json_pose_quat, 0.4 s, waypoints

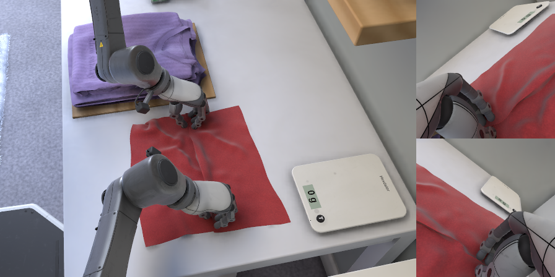R 660 -129 15, 3 0 -100, 100 -2 3, 7, tips 17 39 133, 25 62 135, 6 62 135, -11 57 132. L 651 127 16, 2 0 -100, -100 2 -2, 8, tips 17 -38 134, 25 -62 135, 6 -64 135, -11 -59 131. Base. Camera 559 -537 868, 12 58 -81, 98 -19 2
{"right": {"position": [0.660, -0.129, 0.015], "rotation": [0.009, 0.713, 0.701, 0.010], "gripper": 0.007, "thumb": [0.017, 0.039, 0.133], "index": [0.025, 0.062, 0.135], "middle": [0.006, 0.062, 0.135], "ring": [-0.011, 0.057, 0.132]}, "left": {"position": [0.651, 0.127, 0.016], "rotation": [0.008, -0.701, 0.713, -0.007], "gripper": 0.008, "thumb": [0.017, -0.038, 0.134], "index": [0.025, -0.062, 0.135], "middle": [0.006, -0.064, 0.135], "ring": [-0.011, -0.059, 0.131]}, "base": [0.000, 0.000, 0.000]}

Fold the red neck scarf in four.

{"right": {"position": [0.660, -0.129, 0.012], "gripper": 0.010, "thumb": [0.016, 0.035, 0.134], "index": [0.025, 0.061, 0.135]}, "left": {"position": [0.658, 0.127, 0.013], "rotation": [0.008, -0.701, 0.713, -0.005], "gripper": 0.058, "thumb": [0.013, -0.012, 0.134], "index": [0.025, -0.089, 0.136], "middle": [0.006, -0.089, 0.136], "ring": [-0.011, -0.085, 0.132]}}
